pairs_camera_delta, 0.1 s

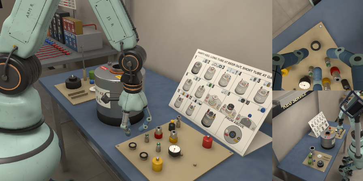R -12 131 816, -1 90 44, 48 -38 79, 40, tips 0 -28 147, 24 14 146, -24 14 146. Base. Camera 556, 1 -90 -43

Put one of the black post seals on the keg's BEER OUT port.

position x=-1 y=+18 z=+8 rotation rx=+0.2 ry=+0.5 rz=+0.0 grip=+1 index index_x=+0 index_y=+0 index_z=+0 middle middle_x=+0 middle_y=+0 middle_z=+0
